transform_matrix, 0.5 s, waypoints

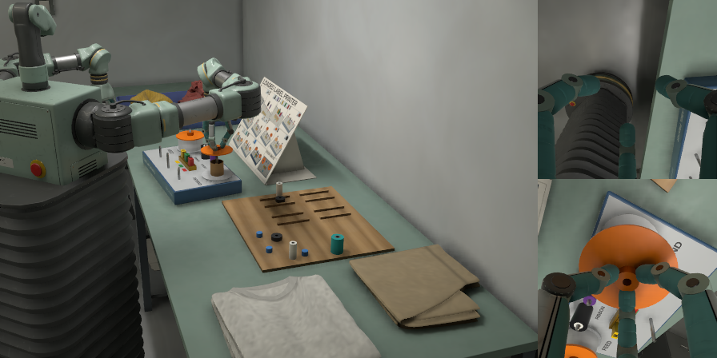R 556 -207 160, 2 -2 -100, -70 71 -3, 18, tips 0 -18 146, 15 9 145, -14 8 146. L 596 272 157, 0 0 -100, 96 -26 0, 61, tips 0 39 146, 33 -19 146, -34 -19 146. Base. Camera -1123 -1146 866, 84 38 -40, 41 -91 0
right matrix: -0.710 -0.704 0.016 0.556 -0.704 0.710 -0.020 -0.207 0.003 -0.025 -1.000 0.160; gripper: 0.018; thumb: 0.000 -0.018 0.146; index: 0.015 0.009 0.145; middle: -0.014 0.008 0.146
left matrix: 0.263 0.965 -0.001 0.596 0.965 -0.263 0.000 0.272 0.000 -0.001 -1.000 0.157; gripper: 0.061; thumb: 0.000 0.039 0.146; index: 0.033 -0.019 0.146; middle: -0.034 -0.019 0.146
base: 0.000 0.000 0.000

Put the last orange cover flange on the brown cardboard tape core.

right matrix: -0.710 -0.703 0.053 0.557 -0.704 0.710 -0.011 -0.206 -0.029 -0.045 -0.999 0.153; gripper: 0.003; thumb: 0.000 -0.007 0.141; index: 0.006 0.002 0.140; middle: -0.003 0.000 0.140
left matrix: 0.263 0.965 -0.001 0.596 0.965 -0.263 0.001 0.271 0.001 -0.001 -1.000 0.157; gripper: 0.062; index: 0.034 -0.019 0.146
